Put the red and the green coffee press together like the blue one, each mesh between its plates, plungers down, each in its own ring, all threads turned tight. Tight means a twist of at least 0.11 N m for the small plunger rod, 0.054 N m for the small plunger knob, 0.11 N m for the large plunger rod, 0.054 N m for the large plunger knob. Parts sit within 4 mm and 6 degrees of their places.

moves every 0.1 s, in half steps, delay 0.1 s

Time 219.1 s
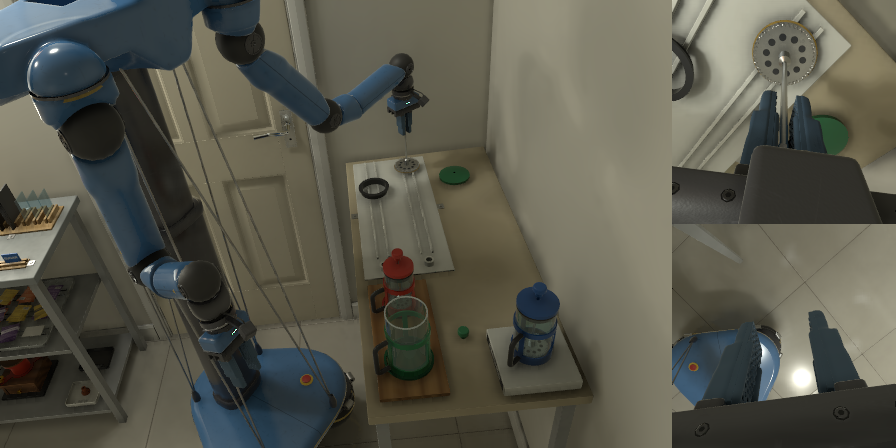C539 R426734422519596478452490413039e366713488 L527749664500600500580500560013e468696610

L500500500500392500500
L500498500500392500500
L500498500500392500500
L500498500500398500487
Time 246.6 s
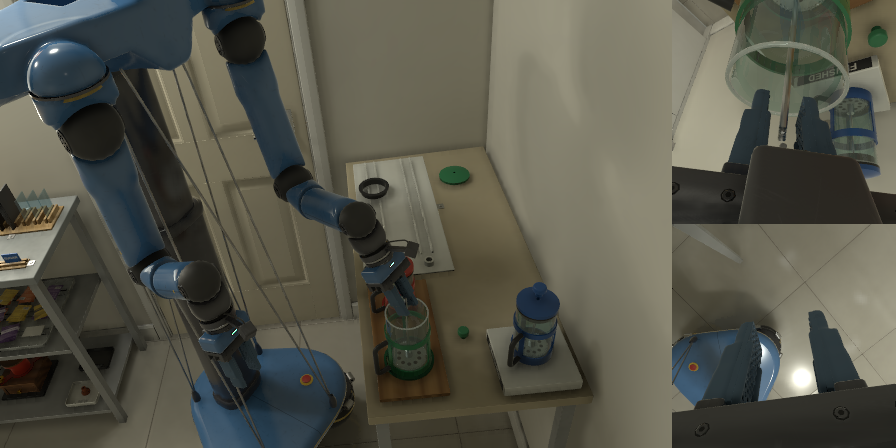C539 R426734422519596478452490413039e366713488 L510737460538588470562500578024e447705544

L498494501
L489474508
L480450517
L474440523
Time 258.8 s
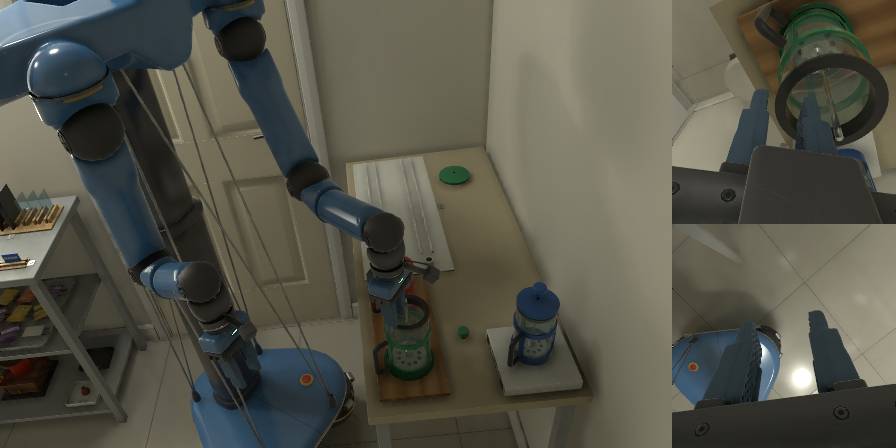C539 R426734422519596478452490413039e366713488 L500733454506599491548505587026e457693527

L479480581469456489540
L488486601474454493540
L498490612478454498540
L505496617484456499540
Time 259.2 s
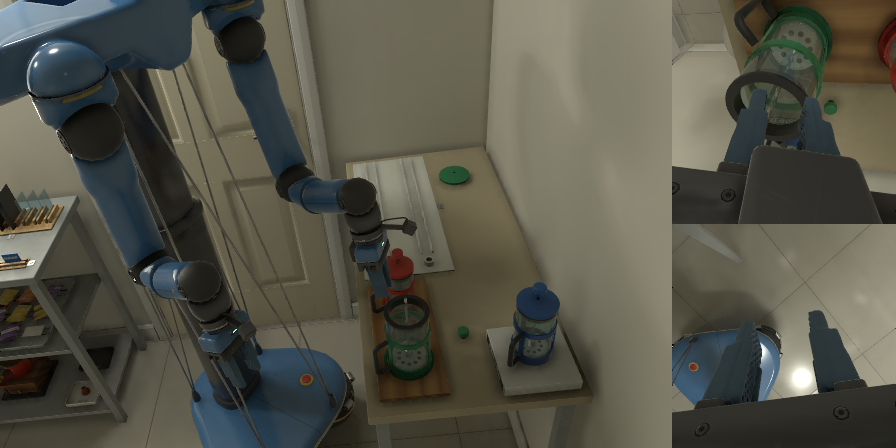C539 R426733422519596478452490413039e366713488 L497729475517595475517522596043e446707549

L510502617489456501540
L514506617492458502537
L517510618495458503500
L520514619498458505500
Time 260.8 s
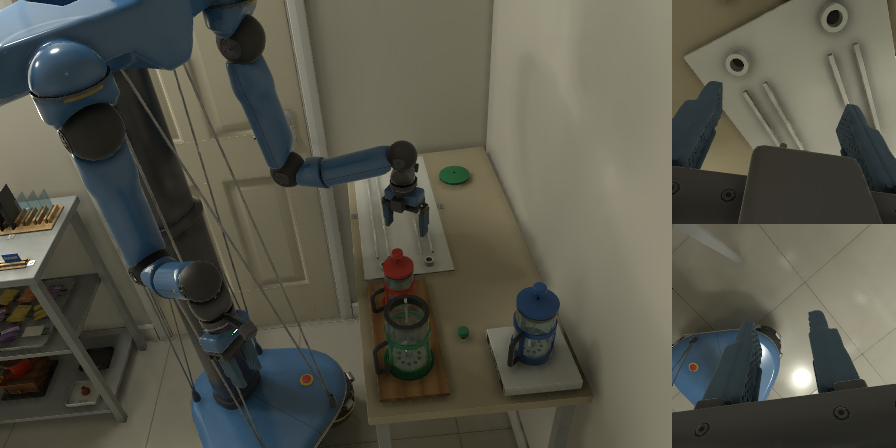C539 R426734422519596478452490413039e366713488 L516755549500600500417500556094e441712571

hold
hold
B501501500
B507507500
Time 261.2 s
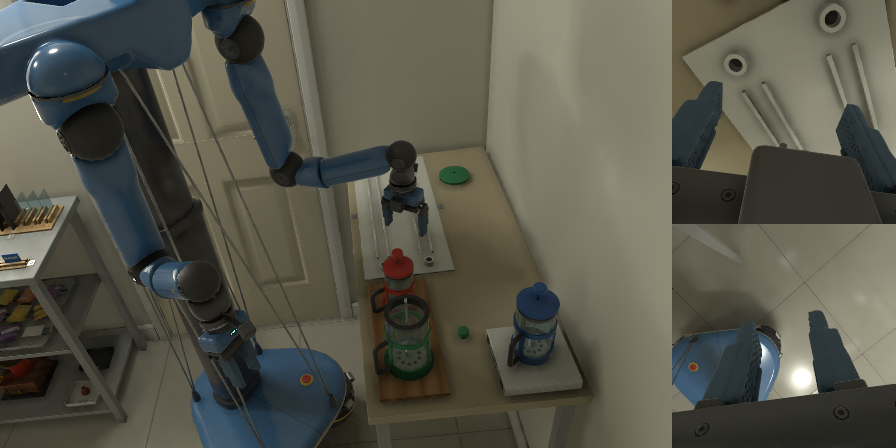C539 R426734422519596478452490413039e367713488 L516755549500600500417500556094e441712571

B516516500
B524524500
B528528500
B529529501
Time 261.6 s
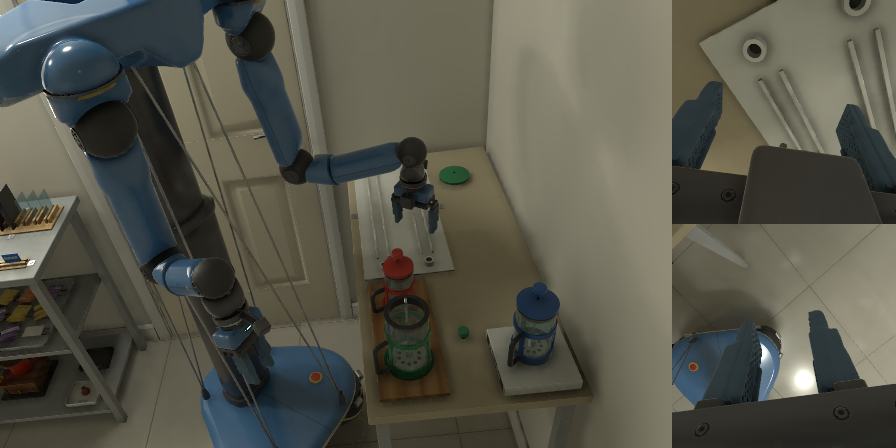C539 R438734425520596478452490413039e379712491 L528754551501600500417501556094e454712574

B527526501
B521520500
B511512500
hold
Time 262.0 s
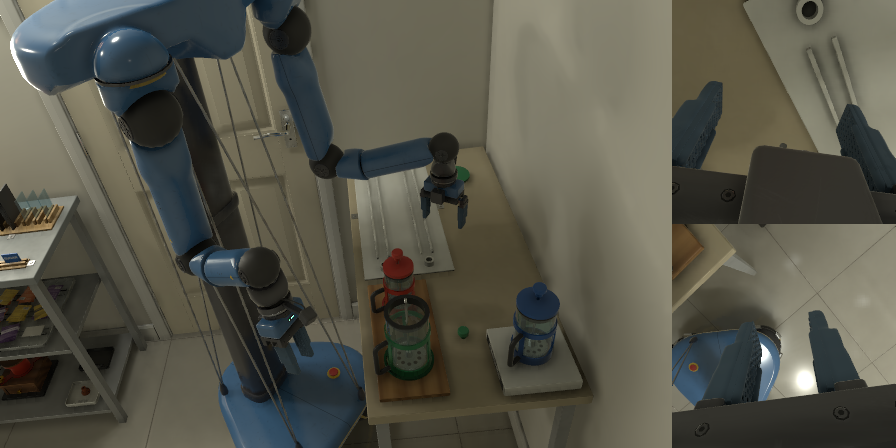C539 R454734428518596478452489413039e393713494 L544756554500600500417500556094e467712577

hold
hold
hold
hold
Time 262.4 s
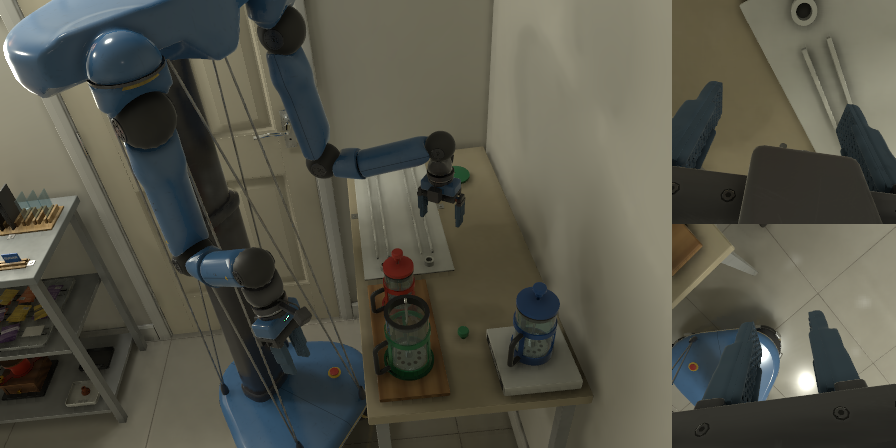C539 R450733428520596478452490413039e392712494 L540754554501600500417501556094e466712577

hold
L504502500
hold
hold
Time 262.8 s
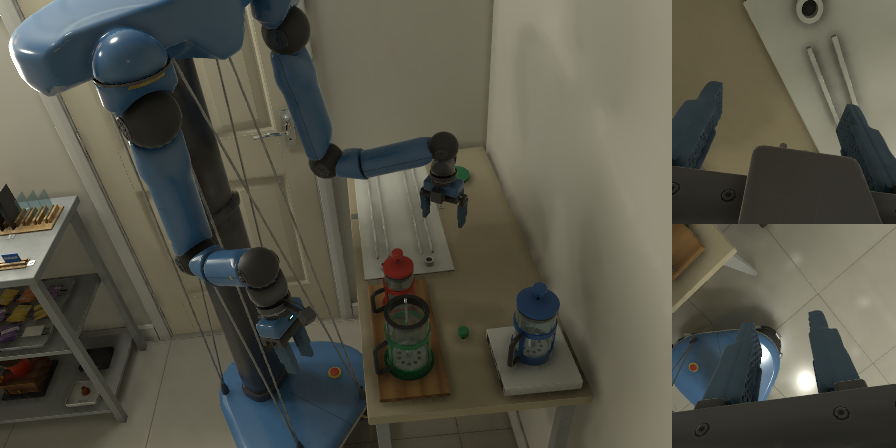C539 R452734428519596478452490413039e392713494 L542755554500600500417500556094e466712577

hold
L504504529500486500500
L511510564500470500500
L515516589500458500500
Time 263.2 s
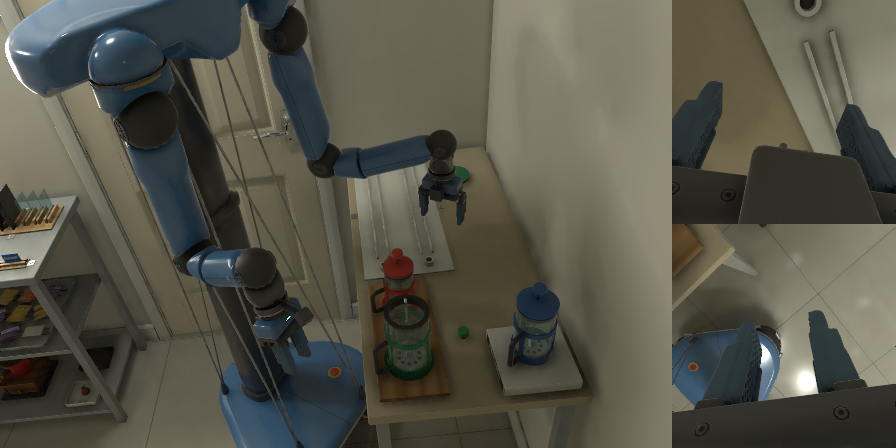C539 R452734428519596478452490413039e392713494 L542756561500600500411501546094e466712578

L517518602500450500500
L516520609500448500500
L516522612500450500500
L516524609502450499500
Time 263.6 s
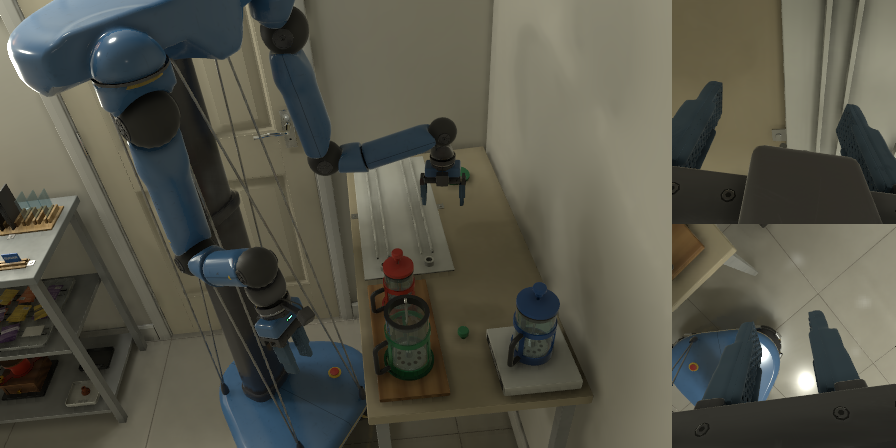C539 R452734428519596478452490413039e392713494 L546761584500600499400500509094e467712581

L518526608502450499500
L518526608502450499500
L517526611503450501500
L517526611501448502500
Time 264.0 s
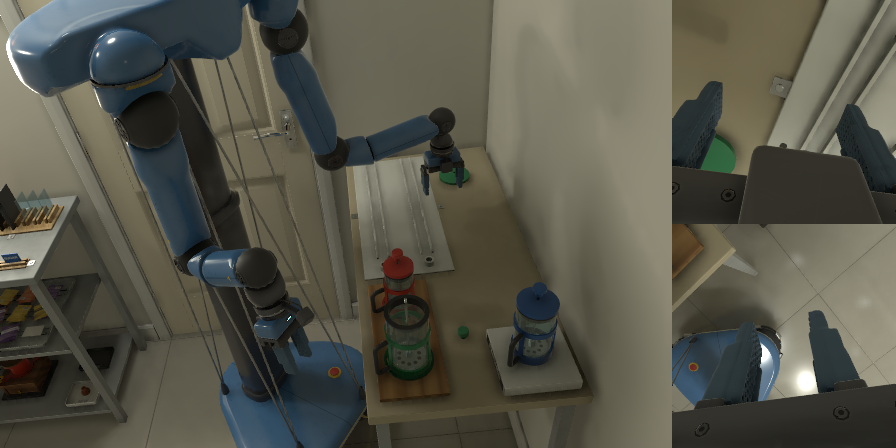C539 R452734428519596478452490413039e392713494 L549767608500600500404500471094e473711586

L517526611500448500500
L517524611502450499500
L518520608502450499500
L518518603502452499500
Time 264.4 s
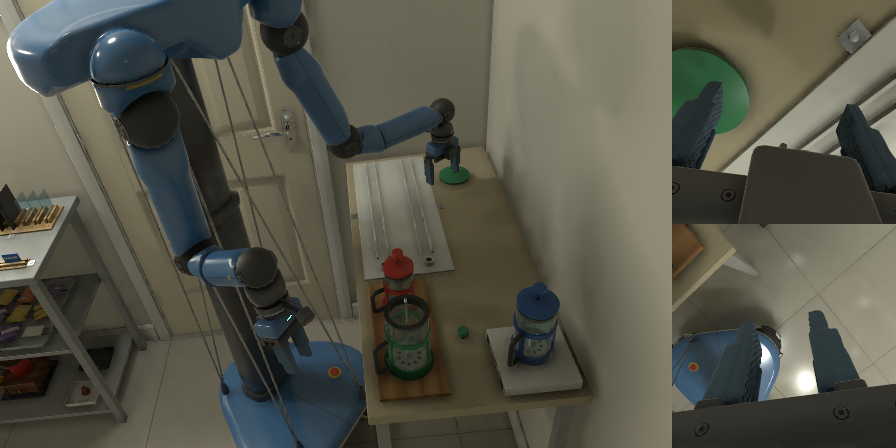C539 R452734428519596478452490413039e392713494 L553772633500600499423500437094e483707596

L515514594502454499500
L512510575503464501500
L509506552503476501500
L505502527500486500500
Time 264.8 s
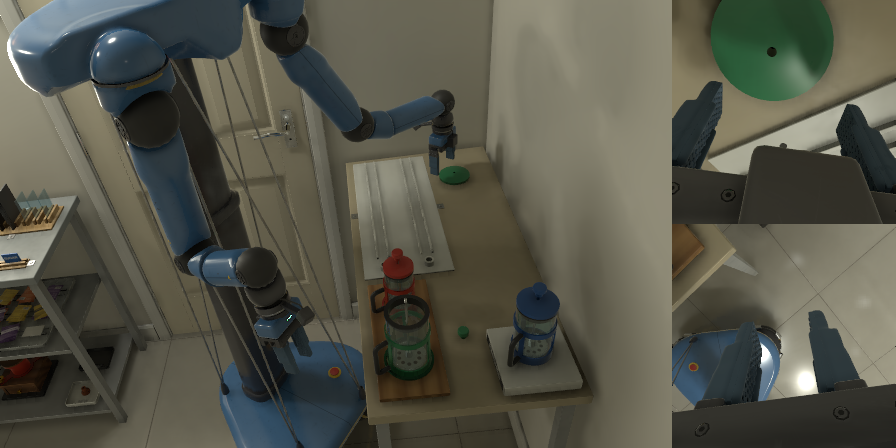C539 R452733428519596478452490413039e392713494 L555775649500600500443500418094e491701605

L502498508
hold
hold
hold
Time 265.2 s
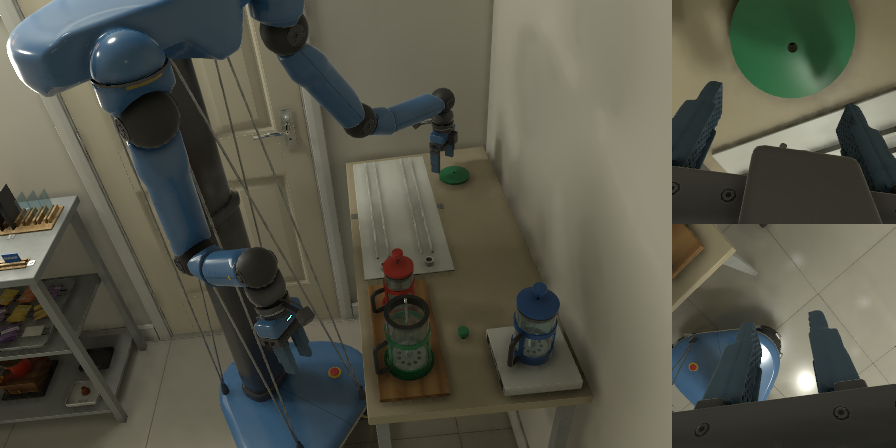C539 R452734428519596478452490413039e392713494 L556775650500600500445500417094e491701606

hold
hold
L503500501
hold
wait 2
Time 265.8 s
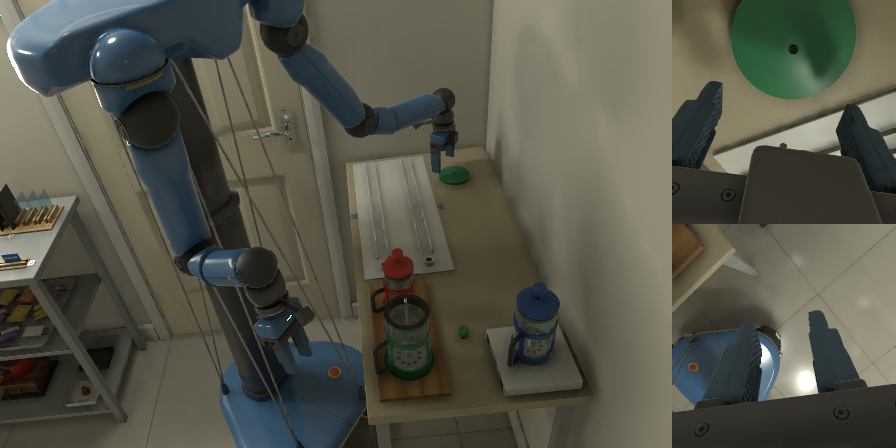C539 R452734428519596478452490413039e392713494 L556775650500600500445500417094e492701606

L501518497
L504536495
L505536497502500499500
L505526497
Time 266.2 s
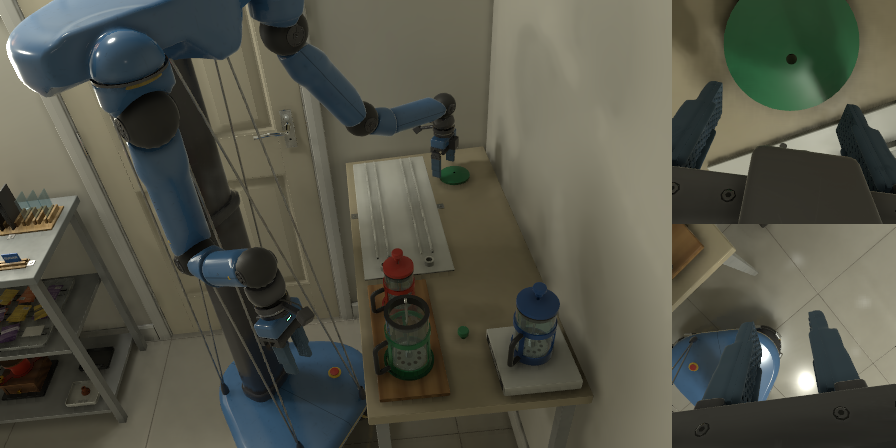C539 R452734428519596478452490413039e392713494 L557780650500600500445500417094e493700607

L508522494
L511518492
hold
hold
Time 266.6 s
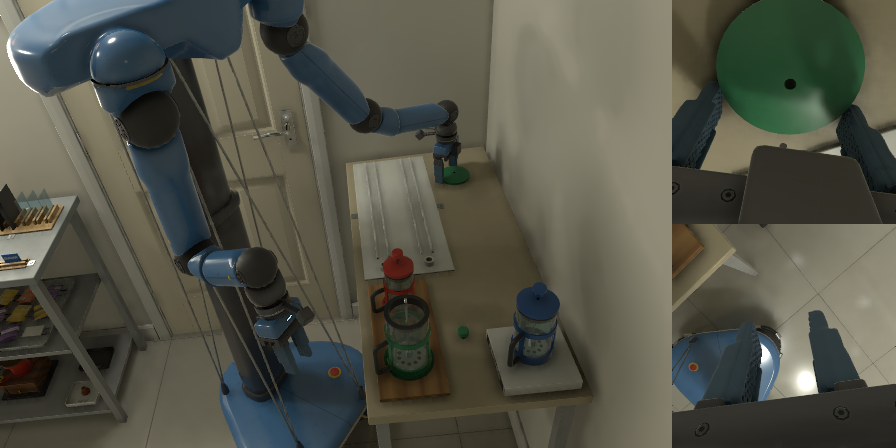C539 R452734428519596478452490413039e392713494 L559785649500600500445500417094e496698607

hold
L500500500500500500493
hold
hold
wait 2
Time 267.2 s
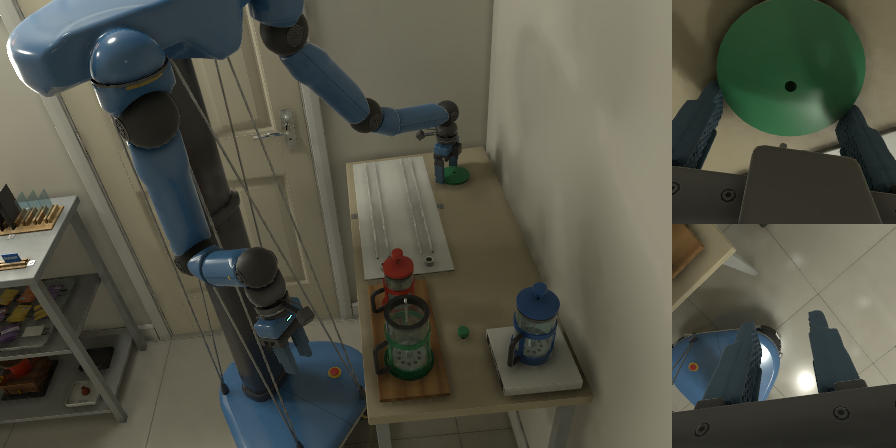C539 R452734428519596478452490413039e392713494 L559785649500600500445500417092e496698607

hold
L498496501500500500493
L498478501
L500460500
L500456500
L499462498
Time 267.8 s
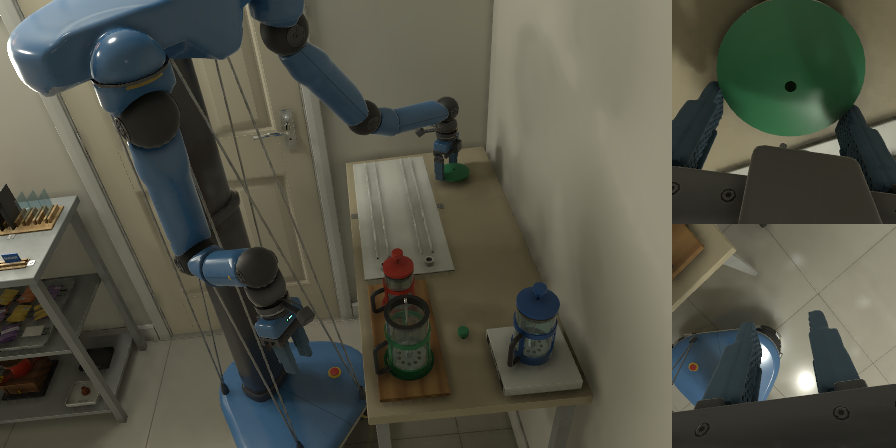C539 R452734428519596478452490413039e392713494 L559779649500600501445501417092e493700606

L499478498
hold
L501500502
hold
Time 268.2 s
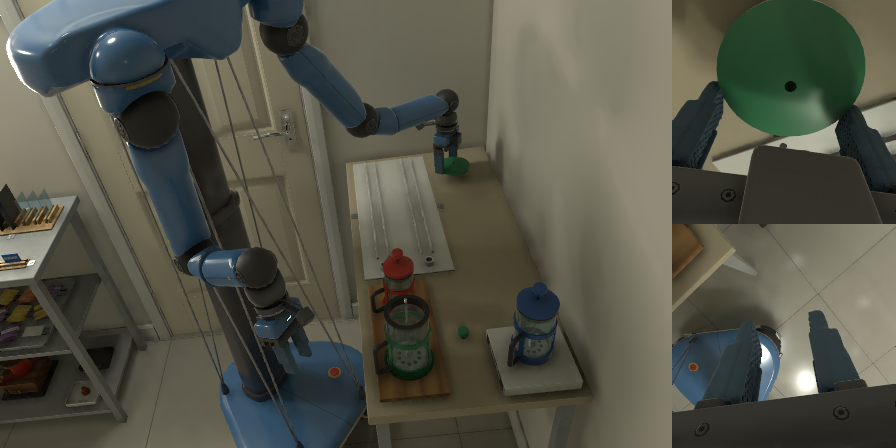C539 R452734428519596478452490413039e392713494 L558775648500600500445500417092e493700605

hold
hold
L507476487504518491500
L514454470511536483500
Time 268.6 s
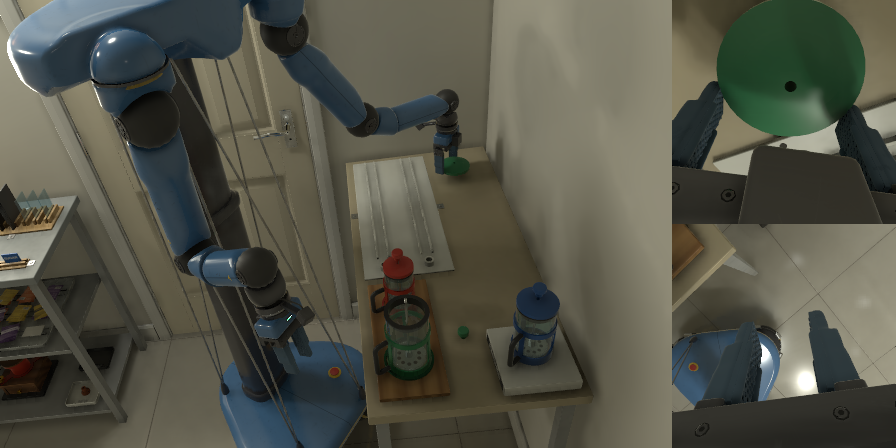C539 R452734428519596478452490413039e392713494 L559773648503600502440503420092e491701604

L510440441515550481500
L503432415516558483500
L494436397515560485500
L487442389512558489500
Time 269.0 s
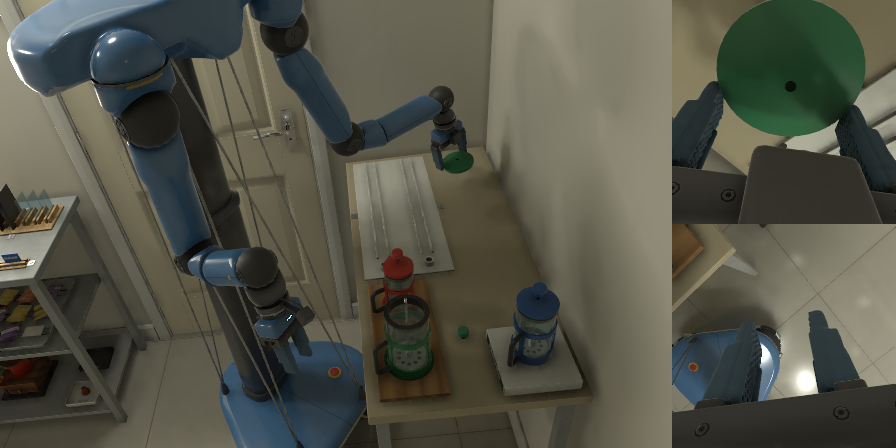C539 R452734428519596478452490413039e392713494 L560759631518598509415521452092e478709591

L482448388510554493500
L478454385508552494500
L475460384508550494500
L473462383506550495500
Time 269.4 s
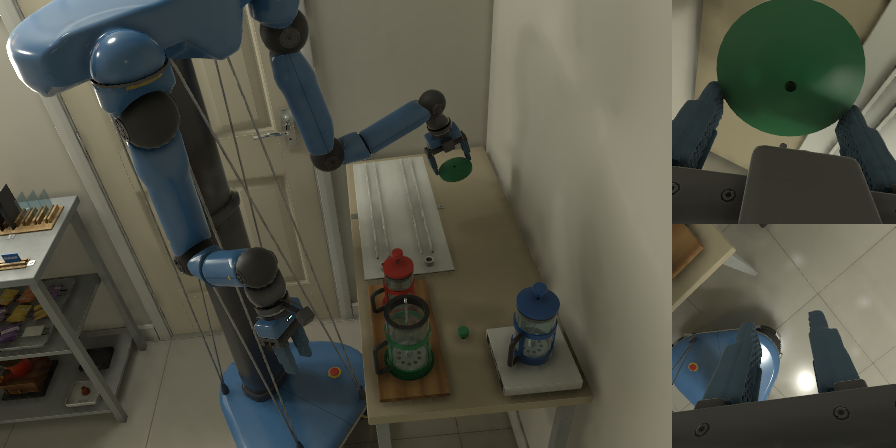C539 R452734428519596478452490413039e392713494 L556749606527596508405528490092e465712583

L470462382504550495500
L467464382504548495500
L466466380503548496500
L466468380501548497500
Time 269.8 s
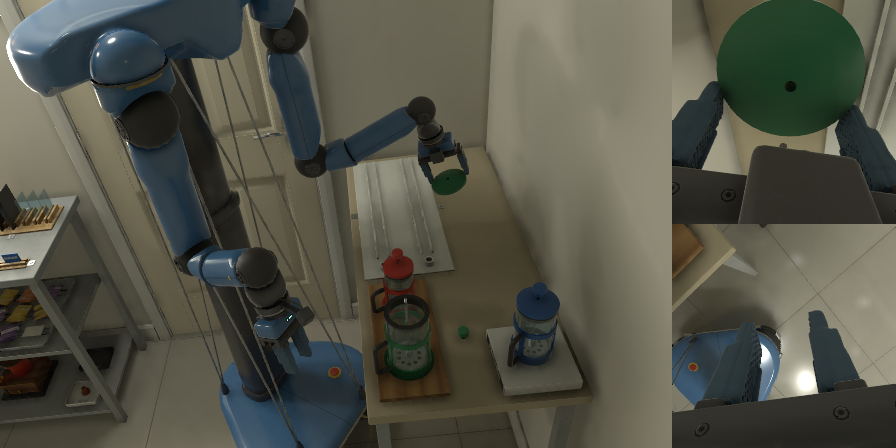C539 R452734428519596478452490413039e392713494 L549741580533595501409531526092e455713580

L465470381501548497500
L464472379501546497500
L461474378502546499500
L459474379500548500500
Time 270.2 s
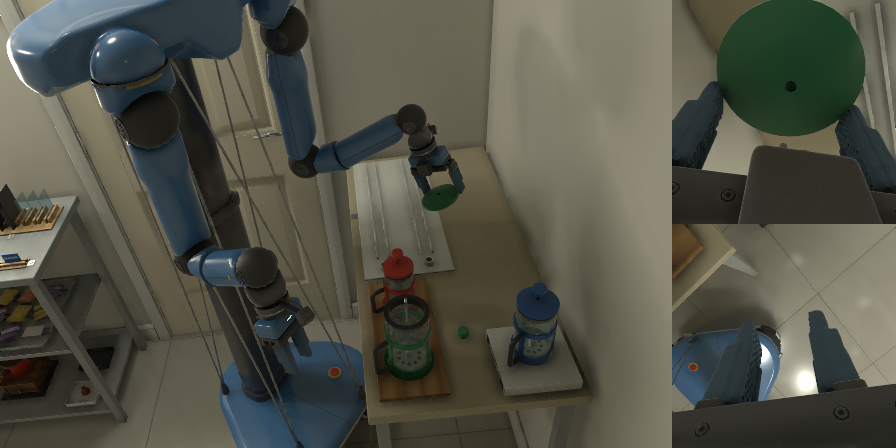C539 R452734428519596478452490413039e392713494 L542734554533594491424532557092e453713581

L459474379500548500500
L459476379502546499500
L457478380503546501500
L457478380503548501500
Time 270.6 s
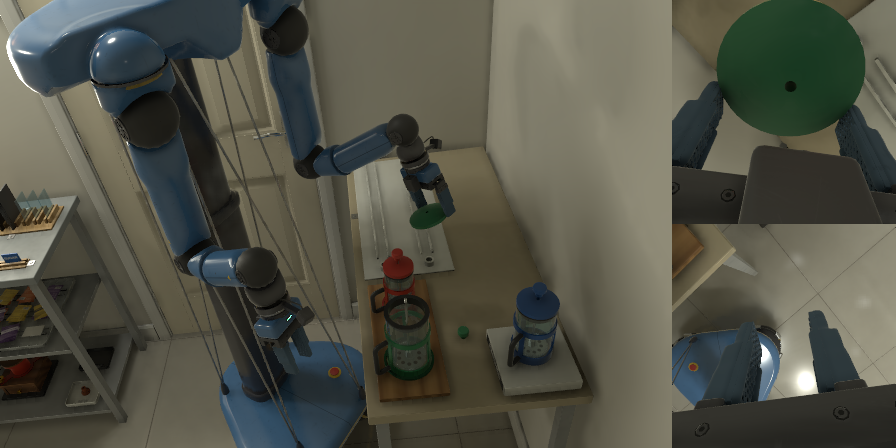C539 R452734428519596478452490413039e392713494 L533729528529594482449531580092e458713578

L456480381503548501500
L453480380505548502500
L451482381505548502500
L449484382507548501500
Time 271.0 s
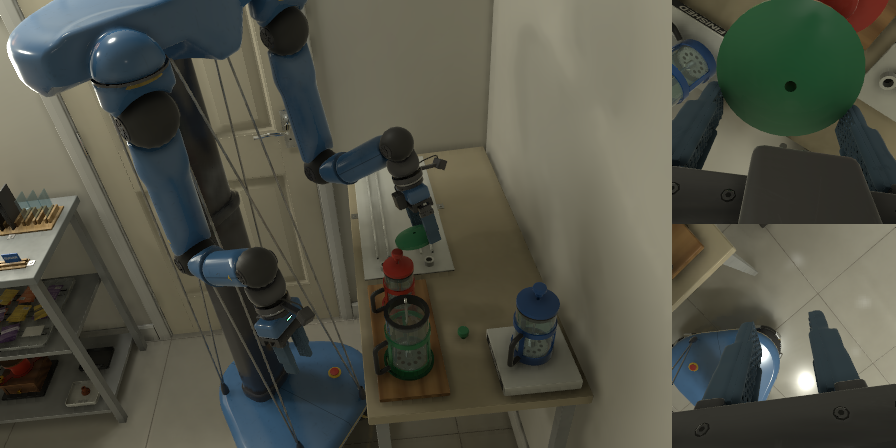C539 R452734428519596478452490413039e392713494 L523725502521595477481527594092e466711567

L450486384509548500500
L449486385509550500500
L447488386509552500500
L445492387511554499500
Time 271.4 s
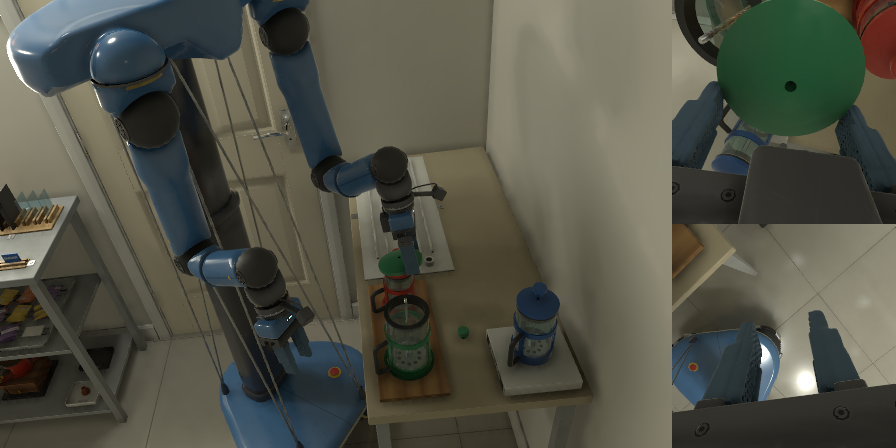C539 R452734428519596478452490413039e392713494 L512722476513597478518520596092e471706550

L441496388515556499500
L438500395518558500500
L437508411522560502500
L442516433522556504500
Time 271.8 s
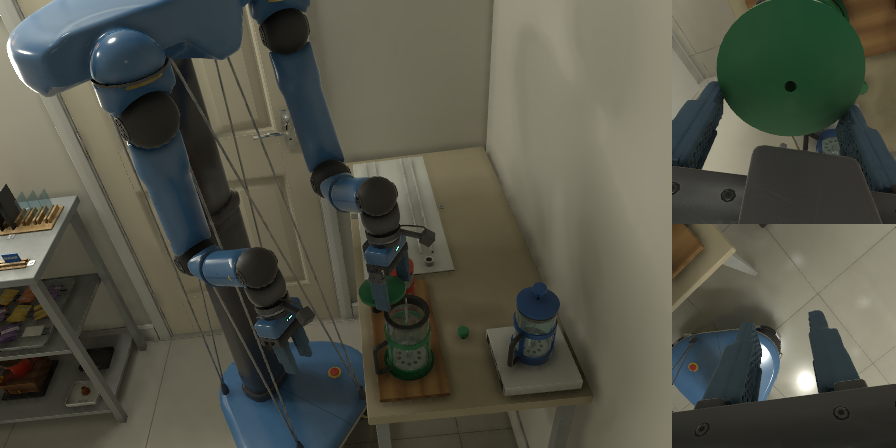C539 R452734428519596478452490413039e392713494 L499723454505599488557507582092e472696530

L457518461521544505500
L473514487516530505500
L488508499509514504500
L496502502
